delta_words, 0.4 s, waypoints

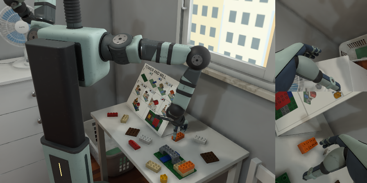R 195 728 1022, -1 100 1, 58 0 82, 78, tips 13 -6 105, 20 84 106, 5 85 105, -8 34 55. L -562 325 1425, 0 100 0, -41 0 -91, 81, tips 13 10 103, 18 -89 104, 3 -90 105, -11 -90 102. Base. Camera 792, -1 43 90, 100 1 0

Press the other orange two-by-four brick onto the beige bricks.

R down 11 away 60 cw 17 open 1t500500500i500500499m500500500r500500499 L near 1 B500500500
